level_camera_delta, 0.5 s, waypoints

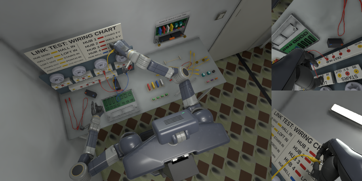R -165 881 610, -54 71 45, -54 -70 46, 0, tips 18 35 106, 19 55 109, 7 45 62, -10 43 56, -22 42 50. L -351 1233 366, -29 0 96, -25 -97 -7, 17, tips 15 -25 124, 15 -70 125, 6 -44 74, -9 -40 66, -22 -39 60. Base. Camera 1474, -3 93 36, 100 3 0

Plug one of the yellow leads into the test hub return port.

R501483500500500500501t502511495i502486490r500499500l501498502 L501500500500500500501t500501500i500500501m500500499r500500500l500500500 B500500500
